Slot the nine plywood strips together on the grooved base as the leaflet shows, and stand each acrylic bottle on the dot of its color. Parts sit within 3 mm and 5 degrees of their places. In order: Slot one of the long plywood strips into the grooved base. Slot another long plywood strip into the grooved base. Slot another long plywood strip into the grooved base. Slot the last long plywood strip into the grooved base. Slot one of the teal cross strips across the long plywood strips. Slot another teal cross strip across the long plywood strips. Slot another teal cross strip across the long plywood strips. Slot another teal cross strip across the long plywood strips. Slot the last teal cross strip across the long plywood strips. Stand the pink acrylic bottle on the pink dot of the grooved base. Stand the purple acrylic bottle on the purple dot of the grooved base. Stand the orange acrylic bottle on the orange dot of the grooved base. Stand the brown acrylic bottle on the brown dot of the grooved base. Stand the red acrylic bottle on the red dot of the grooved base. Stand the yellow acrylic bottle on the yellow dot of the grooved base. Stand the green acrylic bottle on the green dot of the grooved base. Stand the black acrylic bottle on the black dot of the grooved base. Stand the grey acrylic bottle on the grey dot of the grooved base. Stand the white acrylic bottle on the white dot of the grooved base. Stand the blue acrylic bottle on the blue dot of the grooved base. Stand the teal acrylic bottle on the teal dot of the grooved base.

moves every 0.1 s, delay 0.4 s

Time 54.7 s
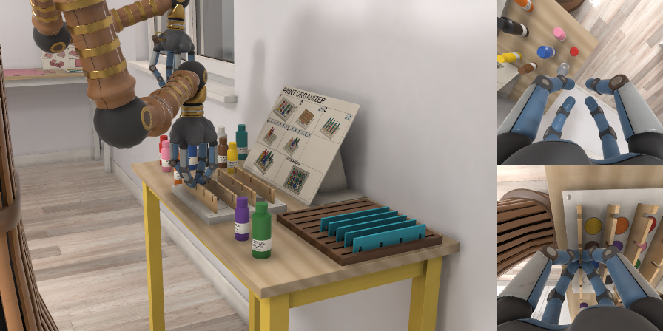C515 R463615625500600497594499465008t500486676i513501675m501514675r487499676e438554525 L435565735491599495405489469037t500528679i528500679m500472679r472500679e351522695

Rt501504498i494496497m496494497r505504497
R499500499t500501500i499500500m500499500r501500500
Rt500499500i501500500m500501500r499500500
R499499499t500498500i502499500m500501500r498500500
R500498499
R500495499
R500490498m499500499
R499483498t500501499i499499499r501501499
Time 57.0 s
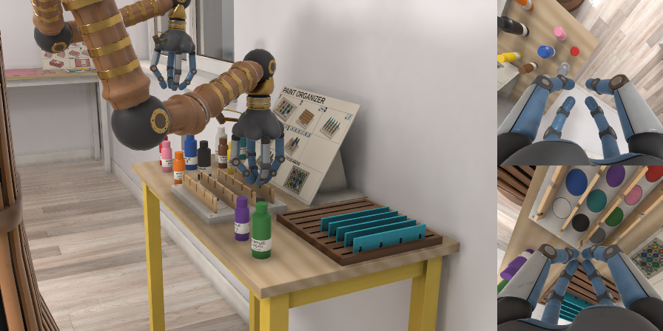C515 R507606602499600498594501533017t500482677i519500677m500519678r481500678e448553518 L435565735490599495405489469037t500528679i528500679m500472679r472500679e351522695

R545502475501480500500
R544503475500479500500
R544503475500479500500
R545504476501480500500
R544504476501480499500
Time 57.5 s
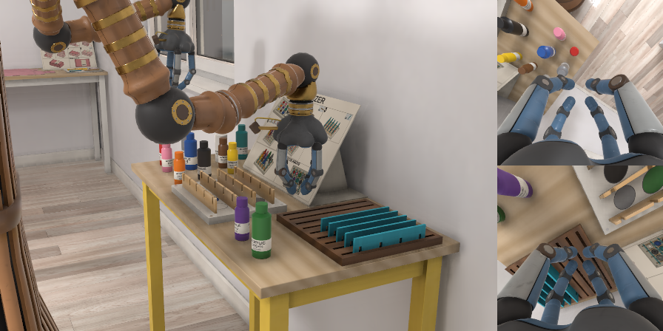C515 R530607590500600499577501564022t500479679i521500679m500521679r479500679e460548514 L435565735490599495405489469037t500528679i528500679m500472679r472500679e351522695

R538504479501483499500
R527504484501488499500
R515503490500493499500
hold
hold
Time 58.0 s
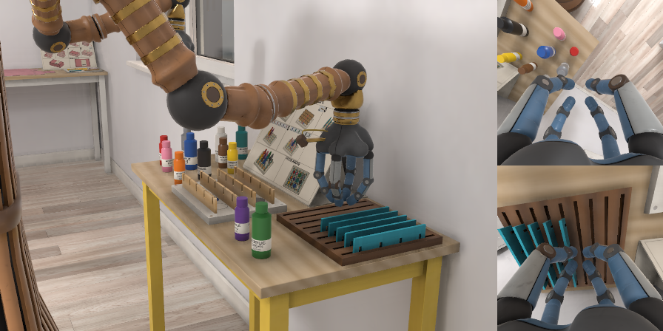C515 R557610576500600500543501590022t500479679i521500679m500521679r479500679e475541510 L435565735491599495405489469037t500528679i528500679m500472679r472500679e351522695

hold
hold
R500507499501500500500t500502499i498500499m500497499r503500499
R500514499t500505498i493500497m500493497r507500497
R499514498t500501499i498500499m500498499r502500499
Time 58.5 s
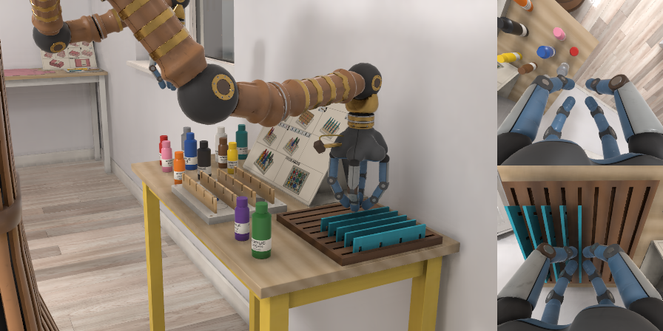C515 R563611573500600500534500594022t500479679i521500679m500521679r479500679e480538509 L435565735491599495405489469037t500528679i528500679m500472679r472500679e351522695

R499511498t500503498i495500497m500495497r505500497
R499506499t500498502i503500502m500503502r497500502
R499501499m500503502r497500502
Rt500499500i500500501m499500500r501500500
Rt500499500i501500501m500502501r499500501
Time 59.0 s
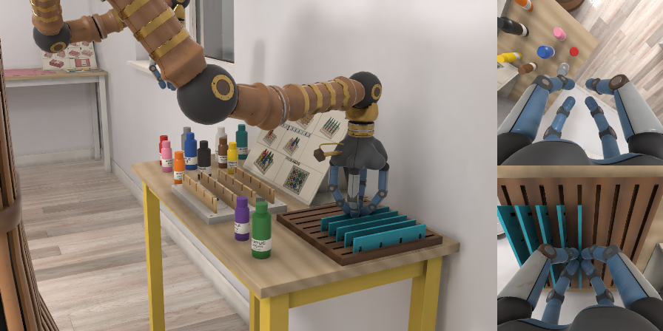C515 R563616573500600500534500594016t500482677i517500677m500517677r483500677e480538509 L435565735491599495405489469037t500528679i528500679m500472679r472500679e351522695

Rt500503500i498500500m500498500r502500500
Rt500503501i496500501m500497501r503500501
Rt500504500r505500500
Rt500505500i495500500m500495500r505500500
Rt500502499i496500498m500497498r503500498
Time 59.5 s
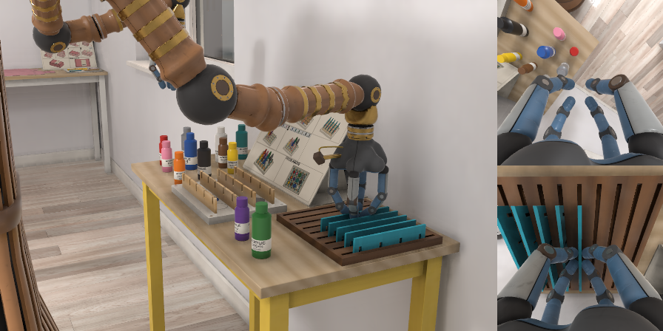C515 R563617573500600500534500594018t500481678i519500678m500518678r482500678e480538509 L435565735491599495405489469037t500528679i528500679m500472679r472500679e351522695

Rt500507496i489499493m500490494r510501494
Rt500511493i482499489m499483489r516501489
Rt500512492i482498488m498482489r518501489
R499498499t500511493i483497489m497484490r515502490
R499490499r514503492e506497498
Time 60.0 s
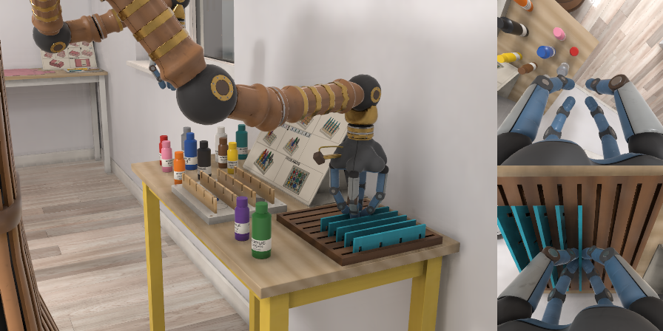C515 R563617573500600500534500594012t500484679i515501679m501516679r485499679e480538509 L435565735491599495405489469037t500528679i528500679m500472679r472500679e351522695

R497482500m497485491r514504492
R488480506
R477483514500501501500
R467486521500502500500t500510494i484495490r514505492
R460488525500502500500
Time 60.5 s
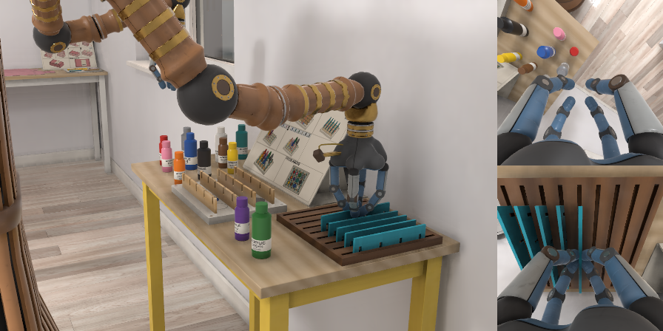C515 R563615573501600500534500594007t500486677i513502677m501513677r488498677e480538509 L435565735491599495405489469037t500528679i528500679m500472679r472500679e351522695

R456490528500502501500
R457491528500502501500
R457491527500502500500
R457491528500502500500
R457492529500502501500i484494490m496485491r514506492
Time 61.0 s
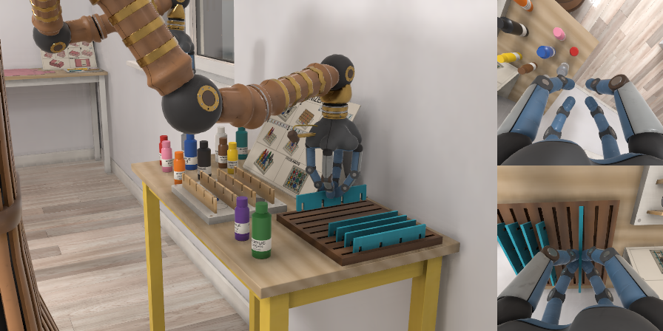C515 R547606583500600501537499593007t500486677i513502677m501513677r488498677e473542510 L435565735491599495405489469037t500528679i528500679m500472679r472500679e351522695

R459493530
R459495531
R461496533e500498514
R462497534500499500500i484493490r514507492e503496516
R463497535500498500500e503495519
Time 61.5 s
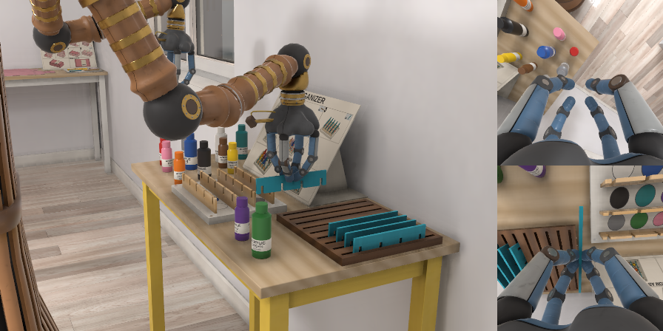C515 R526602598501600500540499591007t500486677i513502677m501513677r488498677e464547515 L435565735491599495405489469037t500528679i528500679m500472679r472500679e351522695

R463498536e503494521
R464498536501498500500
R464499536501497500500t501511494i483492490m495485491r514508492
R464499536
R464499536501498501500
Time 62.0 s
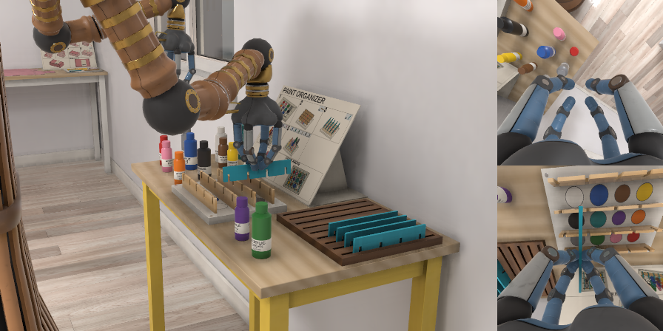C515 R505600617500600500539500592007t500486677i513501678m501513677r488498677e462546523 L435565735490599495405489469037t500528679i528500679m500472679r472500679e351522695

R464499535501498501500
R466500533501498500500t501511493i483491489r514509491
R470502529
R480506518
R492507508502499500500
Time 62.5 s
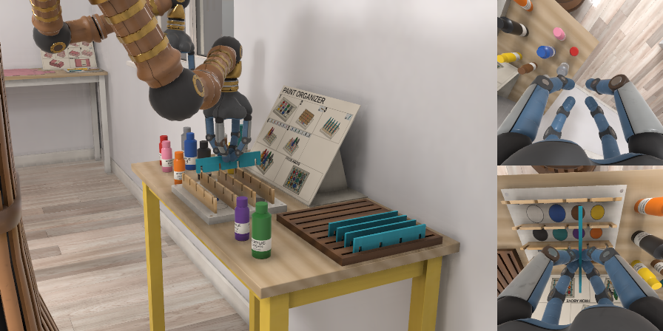C515 R484600640500600499536501593007t500486678i513501678m501513677r488498677e463542537 L435565735490599495405489469037t500528679i528500679m500472679r472500679e351522695

R498505501
Rt501511494i483490489m494485491r513510492
hold
hold
R499502498500500502500
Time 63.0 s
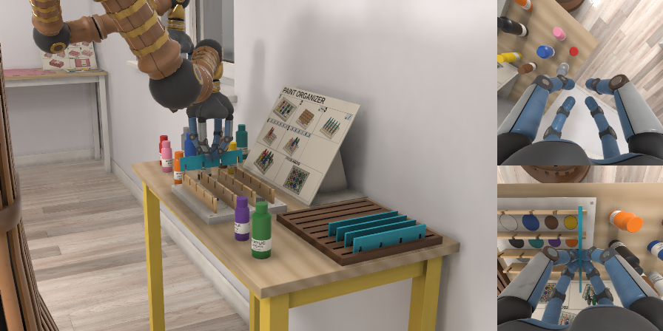C515 R473603652501600499534500594007t500486677i513501678m501513677r488499677e462538548 L435565735491599495405489469037t500528679i528500679m500472679r472500679e351522695

R498505498499501504500
R499509498
R499510498
R499511498
R499509498
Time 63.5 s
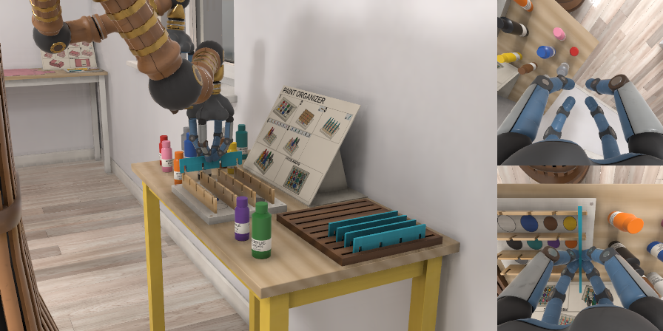C515 R472604652498600500534501594007t500486678i513501678m501513677r488499677e461539547 L435565735491599495405489469037t500528679i528500679m500472679r472500679e351522695

R500508498t501511493i483489489m493485491r513511492
R500507499t501511493
R500508499t501511493
R499508499t501511494
R499507498t501511494m492485491
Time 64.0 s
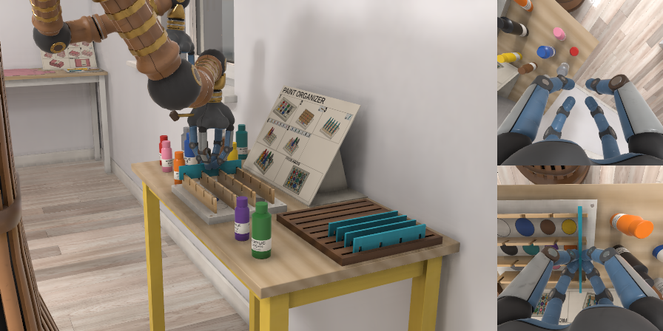C515 R472610651497600499534502594007t500486678i513501678m501513677r488499677e461539548 L435565735491599495405489469037t500528679i528500679m500472679r472500679e351522695

R499505499t501511494
Rt501511493
Rt501511493
Rt501511493
Rt502511493
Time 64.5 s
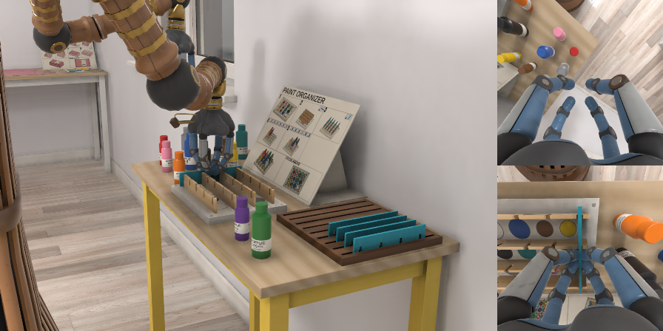C515 R472615651497600499534502594008t500486678i513501678m501513677r488499677e460539548 L435565735491599495405489469037t500528679i528500679m500472679r472500679e351522695

R500499498t501508495i487496492m496488493r510508494
Rt500503498i496497497m498496498r503503498
Rt500499500i501500500m500501500r499500500
Rt500499500r499500500
R499498499t500498500i501499500m499502500r498501500
R499496499t500498500i502499500m499502500r497501500e505495504
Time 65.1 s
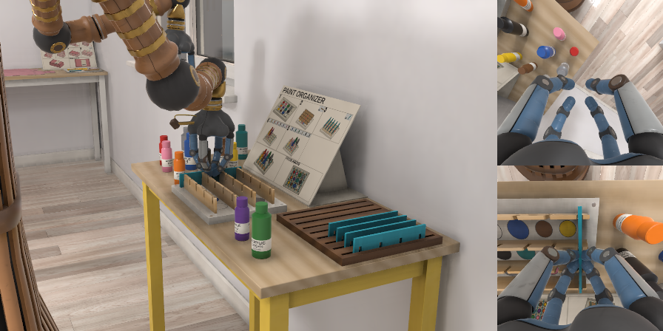C515 R472615651497600499534502594008t500486677i513501678m501513677r488499677e460539548 L435565735491599495405489469037t500528679i528500679m500472679r472500679e351522695

R499493499t500496500i503499500m499504500r496501500e506495503
R500486498i504499500r496501500e505497503
R501481496i502500500m500502500e504498502
R509482490i503499500m499501500r497501500e505500496
R518487482t500499501m499502501r497501502
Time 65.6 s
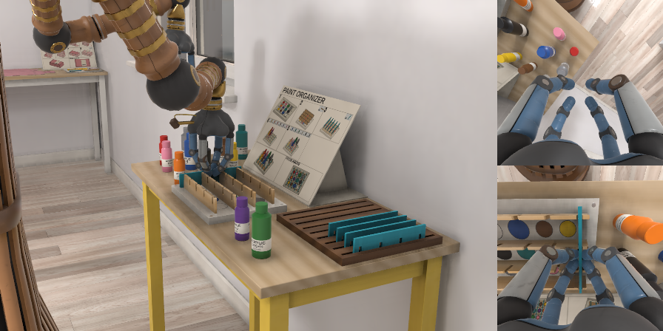C515 R472615651497600499534502594013t500483678i516502678m502516678r485498677e460539548 L435565735491599495405489469037t500528679i528500679m500472679r472500679e351522695

R529493472i502499501
R536496466t500499501
R538498463t500499500i501500501r499500500
R539498464499500499500
R538499464
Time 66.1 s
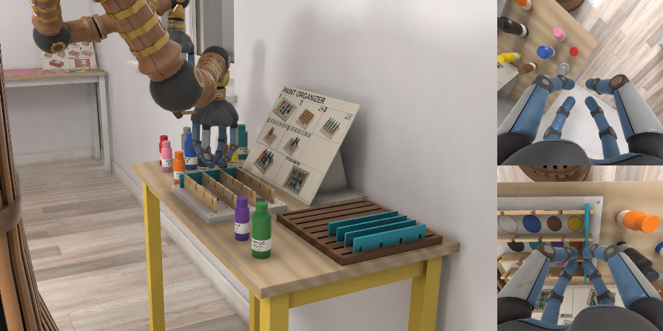C515 R476607648497600500534501594020t500480678i520501678m501519678r481499677e462540544 L435565735491599495405489469037t500528679i528500679m500472679r472500679e351522695

R538498464
R539499463
R539500463
R539500463500500499500
R538500463e510498483
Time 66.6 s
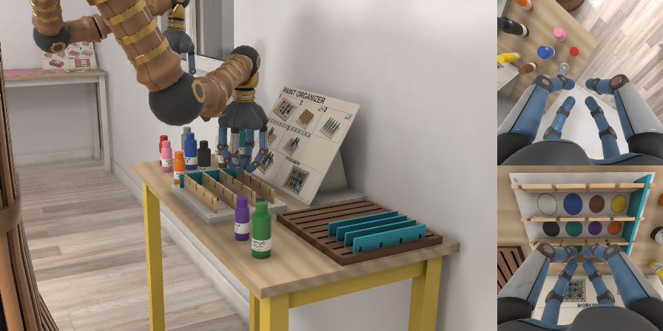C515 R497606629497600500534501594022t500479679i521500679m500521678r479500679e464544530 L435565735491599495405489469037t500528679i528500679m500472679r472500679e351522695

R538501463e512497485
R539502464
R538502464
R539501464
R539502464
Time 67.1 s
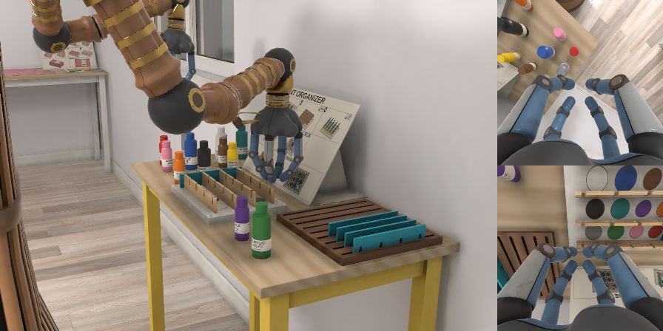C515 R519606609498600500534500594022t500479679i521500679m500521678r479500679e466545520 L435565735491599495405489469037t500528679i528500679m500472679r472500679e351522695

R538503463
R537503463500500499500
R538503464
R538504464
R536505466e519488490
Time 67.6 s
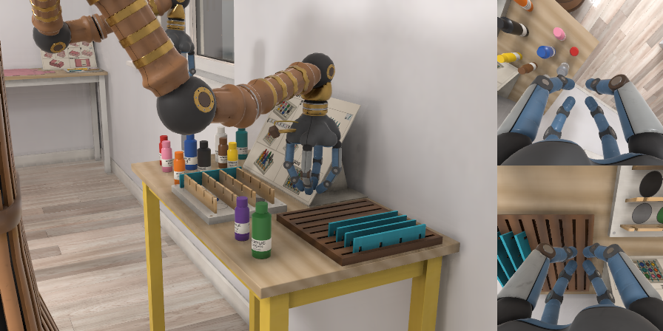C515 R538607591498600500534501594022t500479679i521500679m500521678r479500679e471543512 L435565735491599495405489469037t500528679i528500679m500472679r472500679e351522695

R528504473e516490492
R518504482e510493496
R508502490e505496498
Re502498500
R499499499500500499500
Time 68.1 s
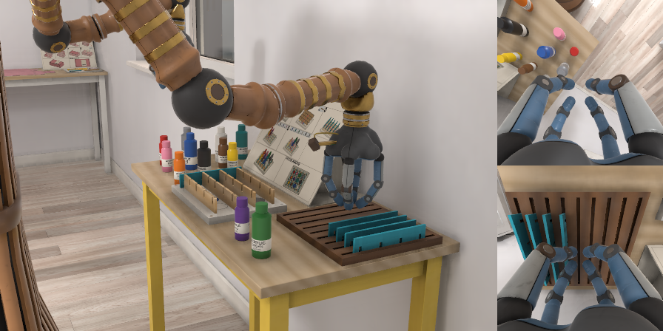C515 R561610570498600500534500594022t500479679i521500679m500521678r479500679e479539506 L435565735491599495405489469037t500528679i528500679m500472679r472500679e351522695

hold
R499501499t500502500i499500500m500499500r502500500
R500506499500500499500t500503499i495500498m500496499r505500498
R500512500t500501500i499500500m500499500r502500500
R500513500500500499500
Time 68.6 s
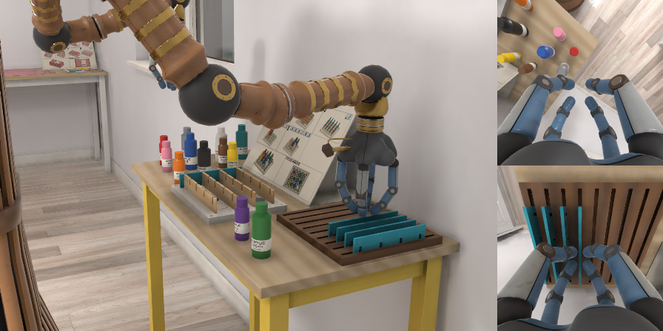C515 R566611565499600500534500594022t500479679i521500679m500521678r479500679e481538505 L435565735491599495405489469037t500528679i528500679m500472679r472500679e351522695

R500510499
R499505498
hold
hold
hold
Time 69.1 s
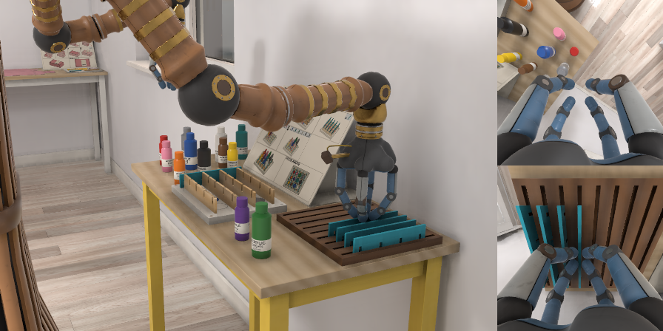C515 R567616566500600500534500594019t500480678i519500679m500519678r481500678e481538506 L435565735491599495405489469037t500528679i528500679m500472679r472500679e351522695

R499500499t500504500i495500500m500496500r505500500
hold
Rt500504500i494500500m500496500r505500500
Rt500504500i494500499m500495500r506500499
Rt500503499i494499497m499496498r505501497
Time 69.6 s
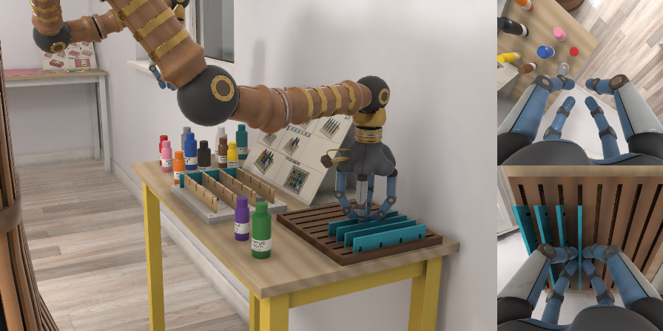C515 R567617565501600500534500594019t500480678i520500679m500519678r481500679e481538506 L435565735491599495405489469037t500528679i528500679m500472679r472500679e351522695

Rt500507495i488499492m499489493r512501492
Rt500511492i482499487m499483488r518501488
Rt500511492i482498488m499483489
R499494499t500510494i484497490m498485491r515503491
R499485499r514504492
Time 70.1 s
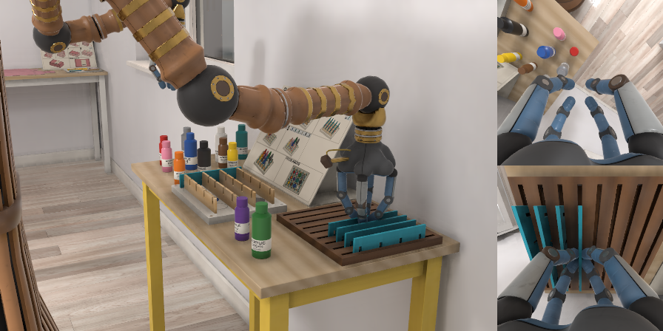C515 R566617565501600500534500594011t500485679i515501680m501515679r485499679e480538506 L435565735491599495405489469037t500528679i528500679m500472679r472500679e351522695

R493480504
R481482513500501500500i484496491
R469486521
R462489528
R457491531500501500500i484495491m497486492r514505492
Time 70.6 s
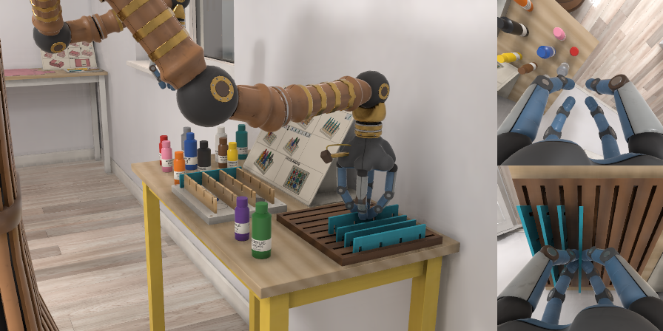C515 R566615566501600500534500594007t500486677i513502677m502513677r488498677e480538505 L435565735491599495405489469037t500528679i528500679m500472679r472500679e351522695

R456491532e486507509
R456491531500501501500
R457492531500501501500
R456494532i484494490m497485491r514506492
R456494532
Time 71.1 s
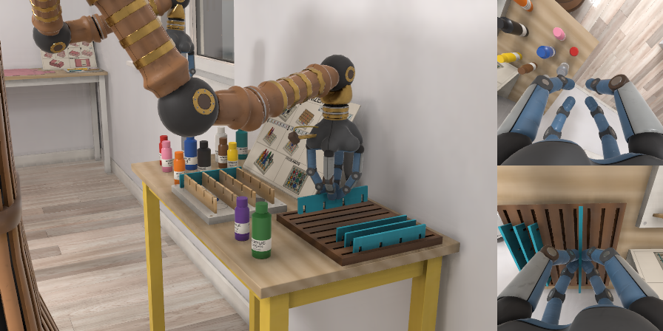C515 R548607580501600500536500593008t500486677i513502678m501513677r488498677e471544508 L435565735491599495405489469037t500528679i528500679m500472679r472500679e351522695

R457494533
R457494533
R458495534i484493490m496485491r514507492
R460496535
R460497535
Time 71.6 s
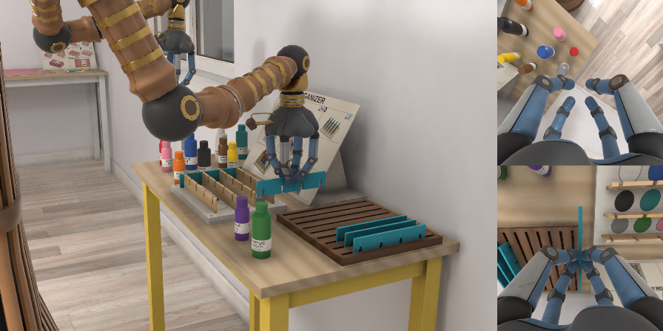C515 R524603598501600500537500593008t500486677i513501678m501513677r488498677e463547514 L435565735490599495405489469037t500528679i528500679m500472679r472500679e351522695

R459498535501499500500e504494519
R459498536501498500500e505493521
R460498536i484492490r514508492
R461499534501499501500
R463500532501499501500
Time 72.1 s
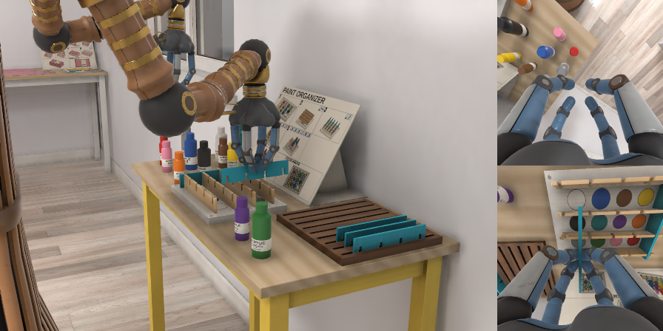C515 R501601619501600499536500593008t500486677i513501678m501513677r488498677e460547523 L435565735490599495405489469037t500528679i528500679m500472679r472500679e351522695

R472502524501499500500
R484507513t501511494i484491490m495485491r513509492
R494507505
hold
R499500498
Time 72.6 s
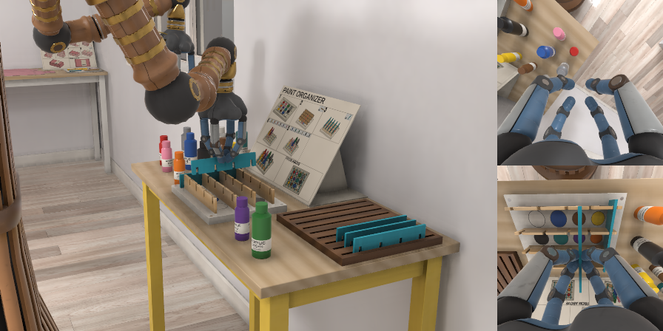C515 R481601638501600499534501594008t500486677i513501678m501513677r488498677e461544535 L435565735490599495405489469037t500528679i528500679m500472679r472500679e351522695

hold
hold
R499502498500500502500
R499505498500500504500t501511494i484490490m494485491r513510492
R500508498500500503500
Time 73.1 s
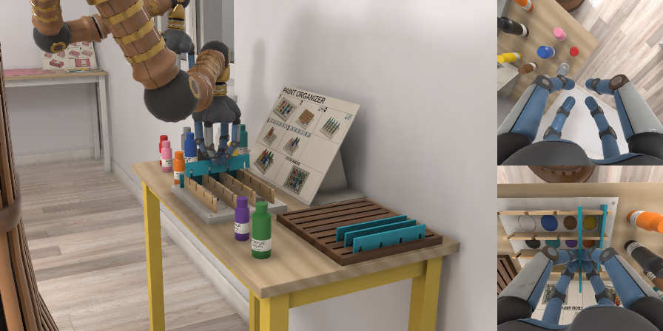C515 R478604640501600500534500594008t500486677i513501678m501513677r488498677e460543538 L435565735490599495405489469037t500528679i528500679m500472679r472500679e351522695

R500510498
R499511498
R499510499
R499508499
R499507498
